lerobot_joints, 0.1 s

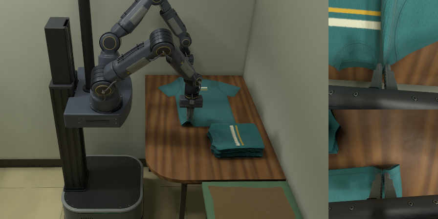R joints -3 48 5 101 -39 40 -51, 472 -138 51, 0 0 -100, -100 -1 0, 5. L joints -1 43 -20 100 -13 35 87, 470 307 51, 0 3 -100, -100 0 0, 4. Torso joints 526. Base. Camera 253 -1679 1163, 5 82 -57, 100 -4 3
{"right_j1.pos": -3.1, "right_j2.pos": 48.3, "right_j3.pos": 5.4, "right_j4.pos": 101.0, "right_j5.pos": -39.0, "right_j6.pos": 39.9, "right_j7.pos": -51.3, "right_grip.pos": 4, "left_j1.pos": -1.1, "left_j2.pos": 43.0, "left_j3.pos": -20.5, "left_j4.pos": 99.6, "left_j5.pos": -13.3, "left_j6.pos": 34.6, "left_j7.pos": 86.9, "left_grip.pos": 4, "t1.pos": 526.5, "forward.pos": 0.0, "left.pos": 0.0, "turn_left.pos": 0.0}

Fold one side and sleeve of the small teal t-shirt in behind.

{"right_j1.pos": -2.6, "right_j2.pos": 46.7, "right_j3.pos": 7.0, "right_j4.pos": 98.5, "right_j5.pos": -37.3, "right_j6.pos": 44.0, "right_j7.pos": -53.6, "right_grip.pos": 6, "left_j1.pos": -2.2, "left_j2.pos": 41.5, "left_j3.pos": -20.3, "left_j4.pos": 97.0, "left_j5.pos": -12.9, "left_j6.pos": 38.9, "left_j7.pos": 86.8, "left_grip.pos": 5, "t1.pos": 526.5, "forward.pos": 0.0, "left.pos": -0.1, "turn_left.pos": 0.0}
